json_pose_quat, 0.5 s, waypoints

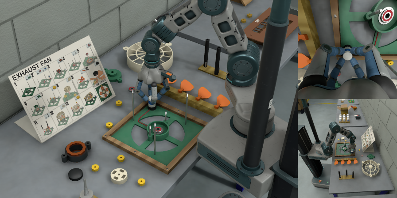R 474 103 861, 0 0 -100, 55 83 0, 29, tips 0 -24 156, 25 0 156, 0 25 157, -24 0 156. Base. Camera -609 1089 2024, 58 -52 -63, -67 -74 0
{"arm": {"position": [0.474, 0.103, 0.861], "rotation": [0.000, 0.289, 0.957, 0.000], "gripper": 0.029, "thumb": [0.000, -0.024, 0.156], "index": [0.025, 0.000, 0.156], "middle": [0.000, 0.025, 0.157], "ring": [-0.024, 0.000, 0.156]}, "base": [0.000, 0.000, 0.000]}

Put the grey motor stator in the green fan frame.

{"arm": {"position": [0.471, 0.186, 0.989], "rotation": [0.001, 0.177, 0.984, -0.002], "gripper": 0.093, "thumb": [0.000, -0.056, 0.157], "index": [0.056, 0.000, 0.158], "middle": [0.000, 0.056, 0.157], "ring": [-0.056, 0.000, 0.157]}}
